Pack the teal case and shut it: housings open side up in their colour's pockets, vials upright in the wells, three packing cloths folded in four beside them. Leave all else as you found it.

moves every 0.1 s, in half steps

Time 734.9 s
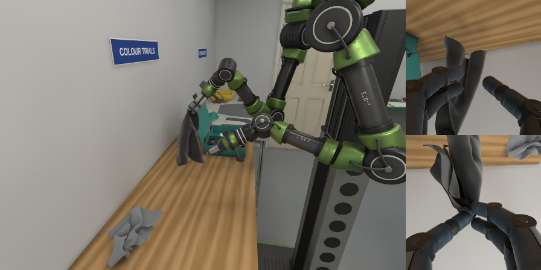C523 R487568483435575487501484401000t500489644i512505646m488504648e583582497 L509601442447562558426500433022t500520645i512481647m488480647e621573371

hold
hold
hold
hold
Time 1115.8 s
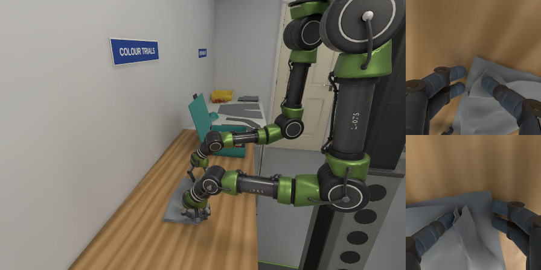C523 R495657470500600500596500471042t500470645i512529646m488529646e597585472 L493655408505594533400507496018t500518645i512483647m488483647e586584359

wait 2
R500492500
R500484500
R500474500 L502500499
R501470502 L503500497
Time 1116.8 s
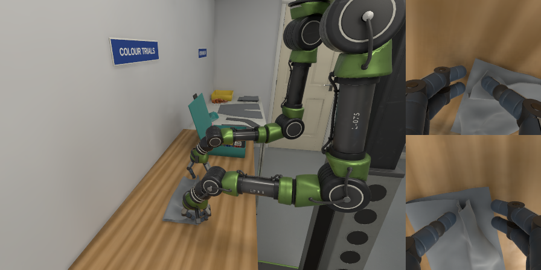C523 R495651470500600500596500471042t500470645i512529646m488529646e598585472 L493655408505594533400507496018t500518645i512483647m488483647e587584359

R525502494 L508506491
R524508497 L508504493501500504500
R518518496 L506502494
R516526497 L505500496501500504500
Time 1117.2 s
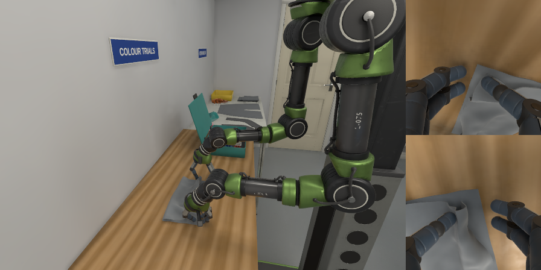C523 R499652470500600500596500471042t500470645i512529646m488529646e601585472 L494656406503594534400505496018t500518645i512483647m488483647e589584359

R516524497 L505500496
R520518498 L505500496501500504500
R524510497 L506500494500500506500
R528504495 L508498493500500506500
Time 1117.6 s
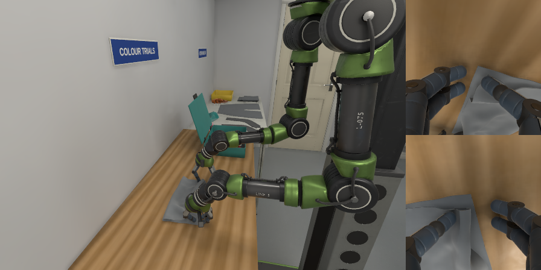C523 R501656469500600500596499471042t500470645i512529646m488529646e603585473 L494656406502594534400503496018t500518645i512483647m488483647e590583358

R526496496 L509494495502500506500
R518488496 L507488496i500499500
R512482498 L505484496501500502500
R506482498 L506484498
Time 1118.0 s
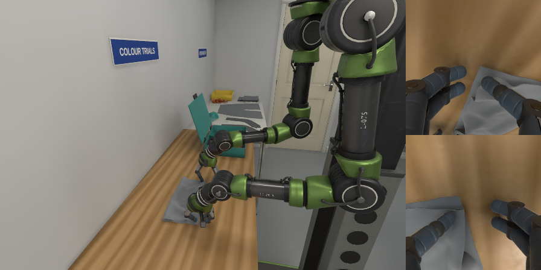C523 R505655469500600500596500471042t500470645i512529646m488529646e607585473 L495655405499594535400500496018t500518645i512483647m488483647e593583357

R504486499 L504488499
hold
hold
hold
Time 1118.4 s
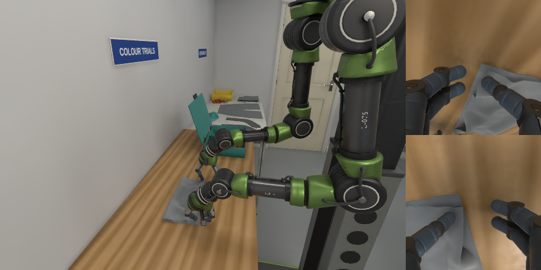C523 R506653469500600500596500471042t500470645i512529646m488529646e607585473 L496653405499594534400500496018t500518645i512483646m488483647e593583357

R499484496500506500500t500495500i500504500m500504500 L501482497496498501500
R494470494500510500500t500487500i500513500m500513500 L500462494492494502500
R488450487500518500500t500479500i500521500m500521500 L498440488487488504500
R484442482500522500500t500474500i500526500m500526500 L495428485483484505500
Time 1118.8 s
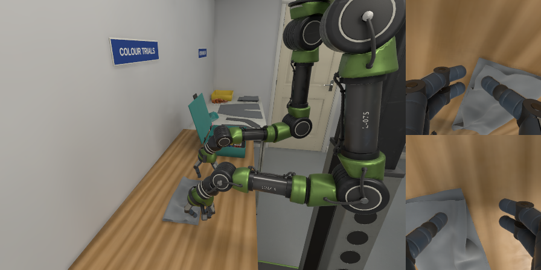C523 R504648467500600500594500465070t500456646i512543647m488543647e606585473 L495647403496595530400498492018t500518645i512483647m488483647e594583356

R482448476500528500500t500475500i500528500m500528500 L493430479483486505500
R482462476500532500500t500474500i500527500m500527500 L493442477484488503500
R481474474500534500500 L494454475488490502500
R481480474500534500500 L492460475489492499500
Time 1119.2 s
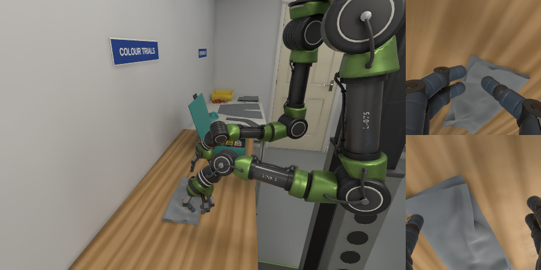C523 R501641463500600500586500448126t500427646i512573647m488573647e601585473 L494637399492597521401495485018t500518645i512483646m488483647e594582355

R481484474500534500500t500496500 L491464473490494501500
R481486474500534500500t500499500 L491466471490494501500
R481486474500534500500 L492468469490494501500
R481486474500534500500 L492468469492492501500
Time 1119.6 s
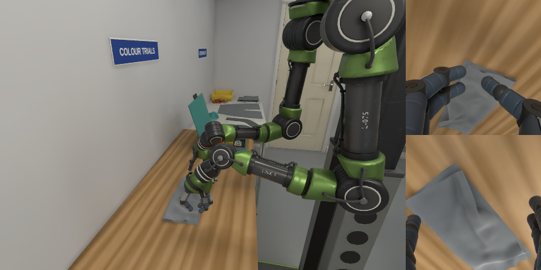C523 R497639459500600500573500432126t500425646i512574647m488574647e594585471 L492631394491598515402494481018t500518645i512483646m488483647e594583356

R481488474500534500500 L492472467492492501500
R481490474500534500500 L489476466492492501500
R483492474500534500500 L489480466489494499500
R483492474500534500500 L488482464489494499500
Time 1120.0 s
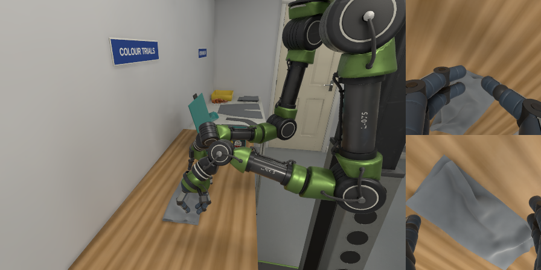C523 R494637455500600500558500418126t500425646i512574647m488574647e587584468 L490628388491599510403493478018t500518645i512483646m488483647e593583357

R483494472500534500500 L490486463490494501500
R483496474499532498500 L490490461490494501500
R486496475500528500500 L492494467492494501500
R490496480500522500500 L493496473
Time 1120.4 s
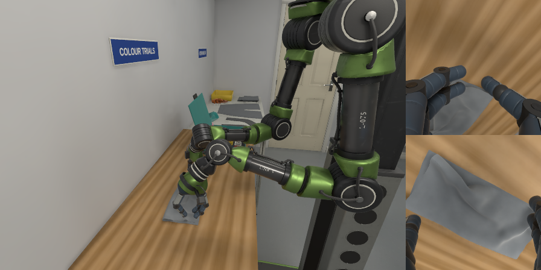C523 R490637450500600500542500409126t500425646i512574647m488574647e579583465 L488626382490599504404492475018t500518645i512483646m488483647e592583358

R494498489500514500500 L497496484496496501500
L499498492498498501500
L502498499
hold
hold
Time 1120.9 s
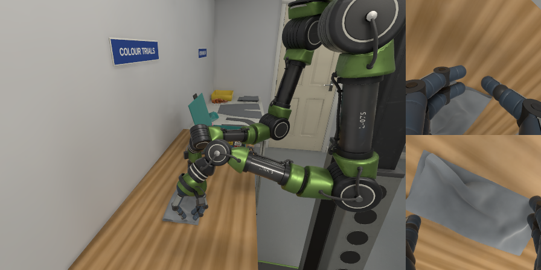C523 R490637449500600500538500407126t500425646i512574647m488574647e577583464 L487626380490599503404491474018t500518645i512483646m488483647e592583359

hold
hold
R503500501 L501498502
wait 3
R499502498500504500500
R497506497500510500500
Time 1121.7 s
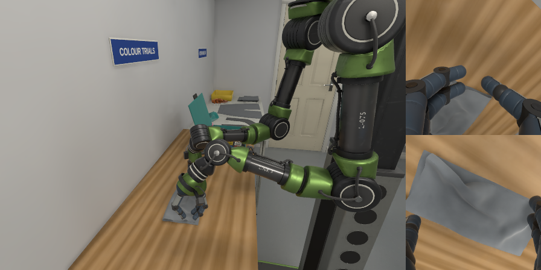C523 R490637449500600500538500407126t500425646i512574647m488574647e577583464 L487626381490599503404491474018t500518645i512483646m488483647e591583359

R491512492500518500500
R488516489500526500500
R486518488500530500500
R486520488500530500500
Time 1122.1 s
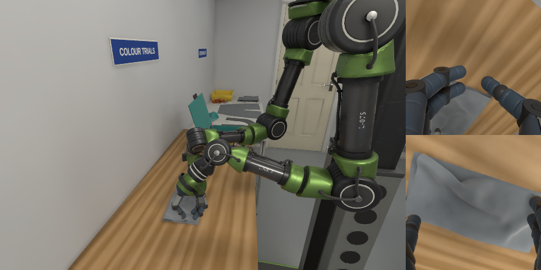C523 R488639448500600500527500404126t500425646i512574647m488574647e573581462 L487626381490599503404491474018t500518645i512483646m488483647e591583359

R486520488500530500500
R485520486500530500500
R486520488500530500500
R486520488500530500500
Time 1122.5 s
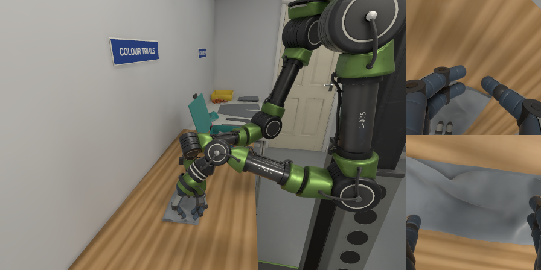C523 R485643445500600500507500400126t500425646i512574647m488574647e566579460 L487626381490599503404491474018t500518645i512483646m488483647e591583359

R486526490500530500500
R486532490500530500500
R489542491500528500500
R489548493500526500500
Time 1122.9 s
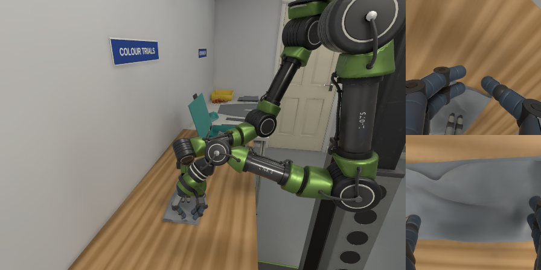C523 R482648444500600500491500400126t500425646i512574647m488574647e559576457 L487626381490599503404491474018t500518645i512483646m488483647e591583359

R494548495498518501500
R497540499
R502526499
hold
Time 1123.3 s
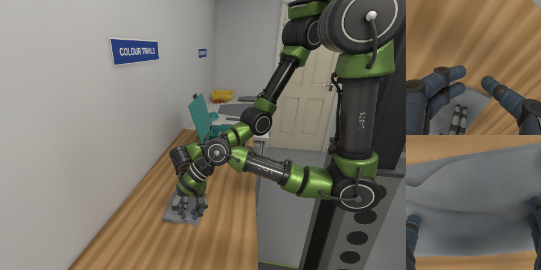C523 R481656443500600499482499402126t500425646i512574647m488574647e554573455 L487626381490599503404491474018t500518645i512483646m488483647e591583359

hold
hold
R503502501
R503504501
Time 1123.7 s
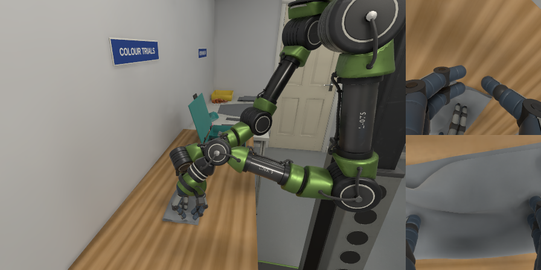C523 R481657443500600499482499402126t500425646i512574647m488574647e554573455 L487626381490599503404491474018t500518645i512483646m488483647e591583359

R503504501
hold
hold
R504502501500496500500
R506502500500490500500
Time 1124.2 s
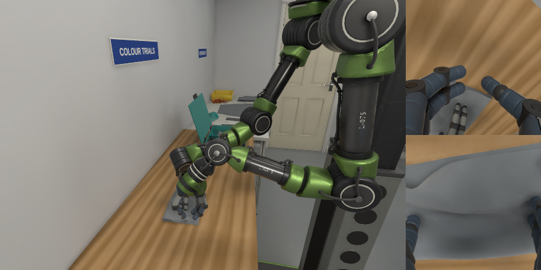C523 R481657443500600500483500402126t500425646i512574647m488574647e554573455 L487626381490599503404491474018t500518645i512483646m488483647e591583359

R510502499500480500500
R515502500500474500500m500499500
R516502499500470500500i500500499m500499499
R516502499500470500500
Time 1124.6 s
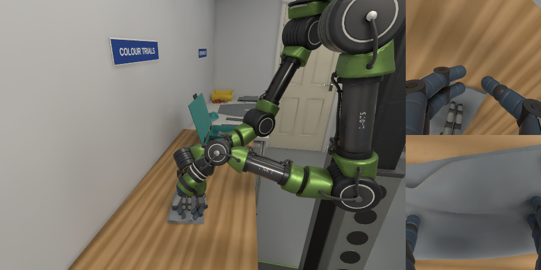C523 R483657442500600500497500400126t500424645i512574646m488574646e558575456 L487626381490599503404491474018t500518645i512483646m488483647e591583359

R516502499500468500500
R514502498500468500500
R514502498500468500500t500501500
R514500498498468501500
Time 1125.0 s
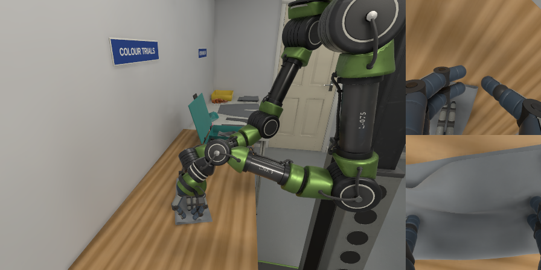C523 R485658442500600500515500401126t500424645i512574646m488574646e563577457 L487626381490599503404491474018t500518645i512483646m488483647e591583359

R516502499498468501500
R516500497498468501500i500499501m500500501
R516500497500468500500t500502501
R516500497500470500500
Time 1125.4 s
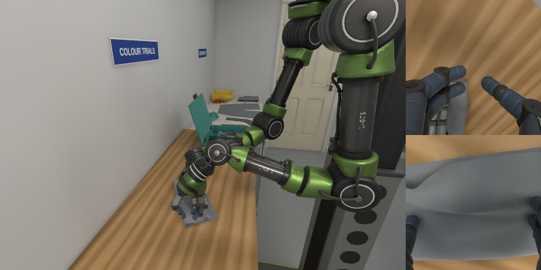C523 R487657441500600500533500406126t500424645i512574646m488574646e568580459 L487626381490599503404491474018t500518645i512483646m488483647e591583359

R514502498500470500500
R514502498498470501500
R516502499500468500500
R516502499500468500500t500502501
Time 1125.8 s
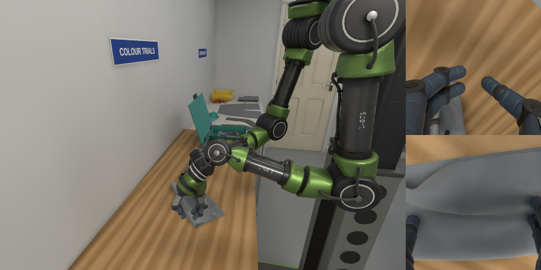C523 R489657441500600500549500413126t500425645i512574646m488574647e573581461 L487626381490599503404491474018t500518645i512483646m488483647e591583359

R516502497500468500500
R514502498498468501500
R516502497498468501500
R516502497500468500500
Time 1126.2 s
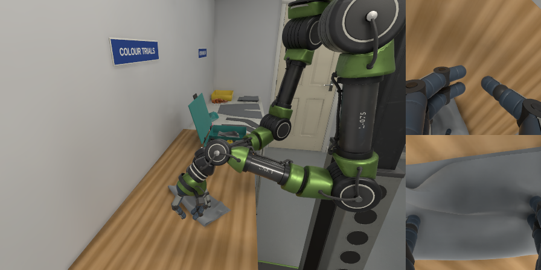C523 R491657440500600500564500423126t500425645i512574646m488574647e578583463 L487626381490599503404491474018t500518645i512483646m488483647e591583359

R516502497500470500500
R516502497500470500500
R516502497500468500500
R516502499500468500500
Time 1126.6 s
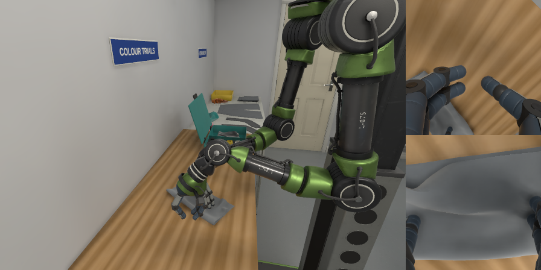C523 R493657440500600500575500434126t500425645i512574646m488574647e582584465 L487626381490599503404491474018t500518645i512483646m488483647e591583359

R516502499500468500500
R516502499498470501500
R516502497498470501500
R514502498500468500500
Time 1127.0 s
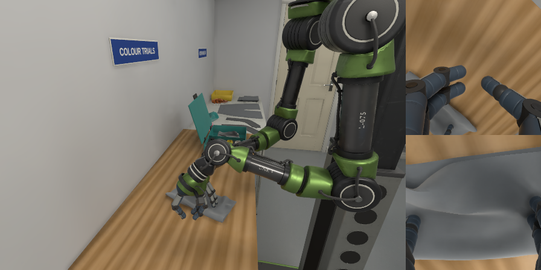C523 R496657439500600500587500451126t500425646i512574646m488574647e587584467 L487626381490599503404491474018t500518645i512483646m488483647e591583359

R516502497500468500500
R514502498500468500500
R516502499500468500500i500499501
R516502499500470500500
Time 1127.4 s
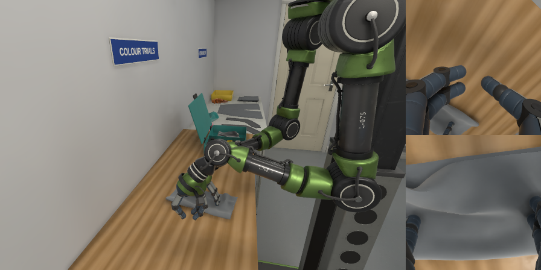C523 R498657439500600500595500468126t500425646i512574647m488574647e590585469 L487626381490599503404491474018t500518645i512483646m488483647e591583359

R514502498500474500500
R510502499500480500500
R508502499
Ri500499500
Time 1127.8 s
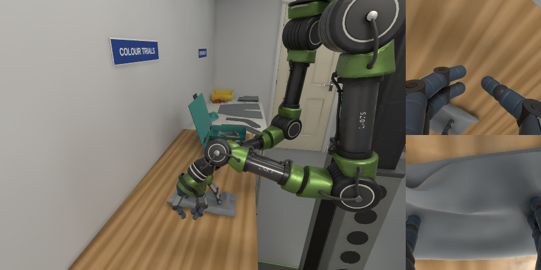C523 R499657439500600500598500478126t500425646i512574647m488574647e593585470 L487626381490599503404491474018t500518645i512483646m488483647e591583359

R504502501498498501500
Ri500499500
hold
hold
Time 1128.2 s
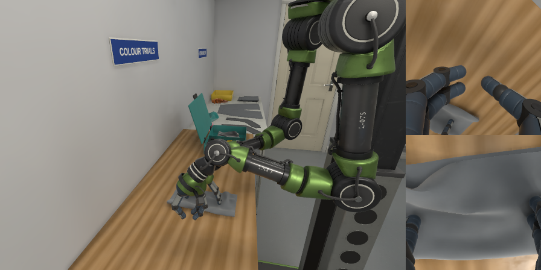C523 R499657439500600499598500479126t500425646i512574647m488574647e593585470 L487626381490599503404491474018t500518645i512483646m488483647e591583359

R503490503 L506504511500504500500
R504478505 L506508519499506498500
R504466505t500501500 L507512527499508498500
R504464505t500499500 L505512528499508498500
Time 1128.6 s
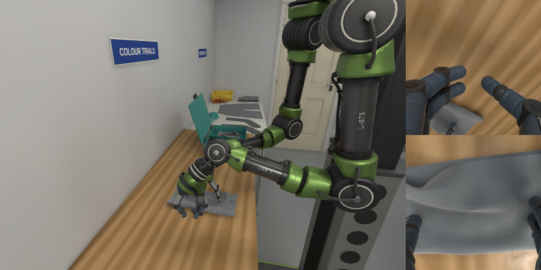C523 R499654439500600499598500479126t500426646i512573647m488574647e594585471 L487627384491600503403492477018t500518645i512483646m488483647e591583358

R503474503i500501500 L504508520
hold
L503500503
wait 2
Ri500499500
R503496503t500508500i500491500m500492500 L503500503500502500500t500509500i500491500m500491500
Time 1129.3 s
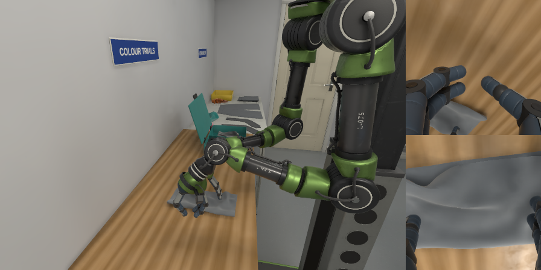C523 R499652439500600499598500479126t500425646i512574647m488574647e595585471 L488628386492600503403492479018t500518645i512483646m488483647e590583358

R504494505t500512500i500488500m500488500 L504504511497504499500t500517500i500483500m500482500
R505490509i500489499 L505508523497508499500t500517500i500483500
R506488513t500509499i500490499m500490499 L507512536499512496500
R507486515498500501500t500510499i500489499m500489499 L510514543499514496500
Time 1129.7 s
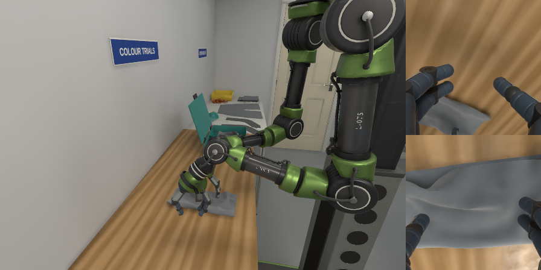C523 R500650441500600499598500479107t500437646i512561647m488561647e596585471 L488629389493600502402493483050t500535645i512467647m488467647e589584358

R507488515t500510500i500488500m500489500 L511516547499516496500
R507488515t500511500i500487500m500488500 L509516548499516498500
R507490515498500501500t500512500i500487500m500487500 L508518546499516498500
R505490515t500511500i500488500m500488500 L508518546499516496500
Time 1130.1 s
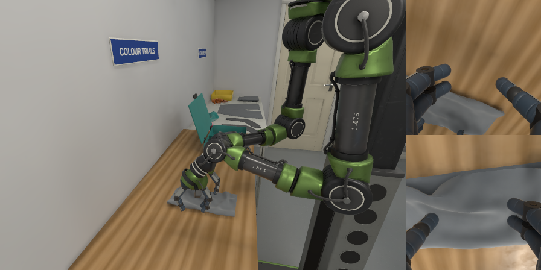C523 R501648443500600498598500479080t500450646i512546646m488547647e598585472 L490633397495600502400495492054t500536645i512465647m488465647e587584357

R504492513496500501500t500511500i500489500m500488500 L510520545499516496500
R504494513t500510500i500495500m500495500 L510520545499516496500
R506496513t500505500i500495500m500495500 L510520545499516496500
R506496511498500501500t500501500i500500501m500499500 L510520543499516496500
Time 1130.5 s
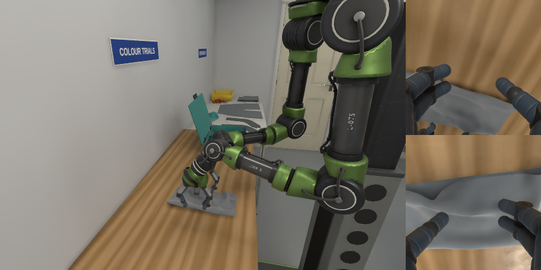C523 R501647446499600497598500479059t500462646i512537646m488538647e600585473 L491636405497600501400497501054t500536645i512465647m488465647e583584358

R505496509t500504499i500495500m500495500 L510522543501516496500
R505498509498502501500t500502500i500499500m500498500 L510524543501516496500
R505498509498502501500t500506499i500496499m500496499 L510524543499516498500
R503500510t500501500i500501500m500501500 L510522543499514498500
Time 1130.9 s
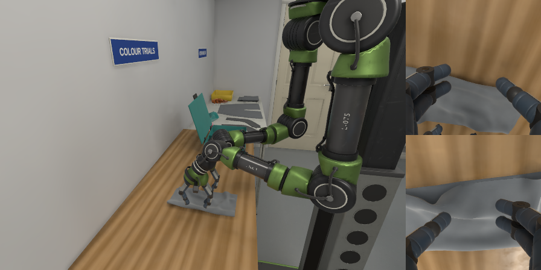C523 R502647447499600495598500478053t500464645i512534646m488534646e601585473 L492640412500600501401500511054t500536645i512465647m488465647e580585359

R502500508498500501500t500499500i500501500m500501500 L510524543501512497500
R502502508t500498500 L511524547506510498500
R504504507 L511524547506508498500
R504508505 L512526544506508500500
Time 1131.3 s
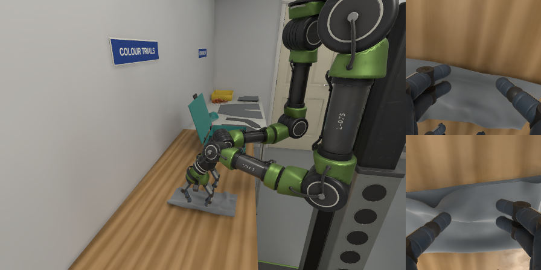C523 R502647449499600495598500478054t500464645i512535646m488535646e602585473 L494645420501600502402501517054t500536645i512465647m488465647e578585361

R504512505 L511528541506508500500
R503518503 L508532531506506498500
R503524501 L505536522504506499500
R503528501 L503536510
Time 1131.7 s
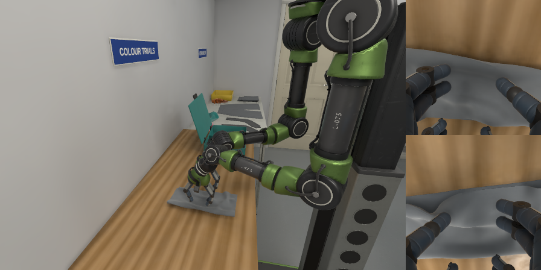C523 R502650449499600495598500478054t500464645i512535646m488535646e602585473 L495649426502600504402501521054t500536645i512465647m488465647e576585363

R502530499 L503534503
R502524499 L503524501
R502514499
hold
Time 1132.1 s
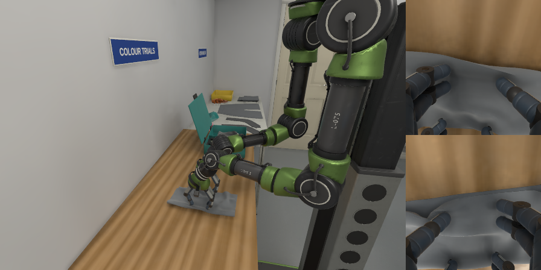C523 R502655449499600495598500478054t500464645i512535646m488535646e601585473 L495655427502600505403501522054t500536645i512465647m488465647e575585363

L502500499
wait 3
R502502499 L502502499
R502506499 L502504499
R499510498 L502510499
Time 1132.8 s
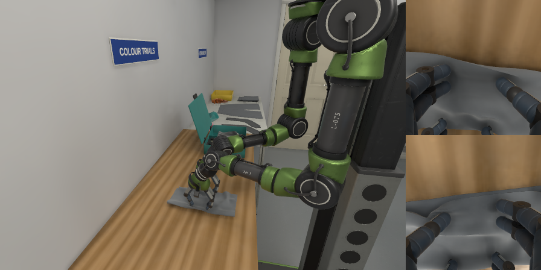C523 R502655449499600495598500478054t500464645i512535646m488535646e601585473 L495655427502600505403501522054t500536645i512465647m488465647e575585363

R499512498 L501512497
R499512498 L501512497
R501510497 L501510497
hold
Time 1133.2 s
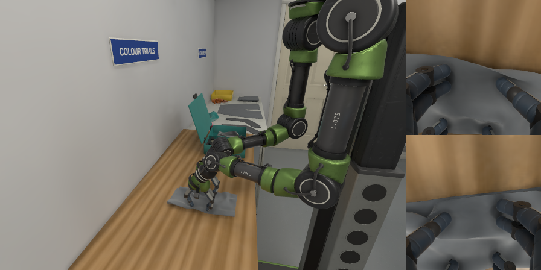C523 R502657449499600495598500478054t500464645i512536646m488535646e601585473 L495657427502600505403501522054t500536645i512465646m488465647e575585363

Ri500499500
Rt500499501 Li500500501
Ri500500501 Lt500500501m500499500
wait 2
Rt500501500m500499500 Lt500499500m500501500
R500506500t500509500i500491501m500491500 Lt500491500i500509501m500509500
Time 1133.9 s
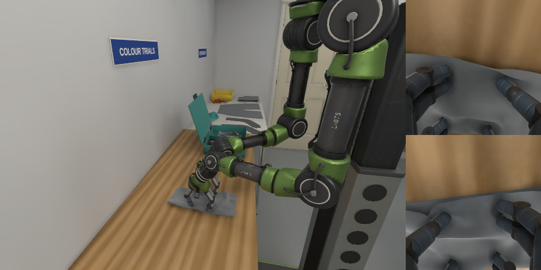C523 R502657449499600495598500478053t500464646i512535646m488535646e600585473 L495657427502600505403500522054t500536646i512465646m488465647e575585363

Rt500512500i500488501m500488500 Lt500488500i500512501m500512500
Rt500512500m500488500 Lt500488500m500512500
Rt500506500i500488500m500495500 Lt500498499i500502500m500501500
Rt500505500i500495500m500495500 Lt500494498i500505499m500504499
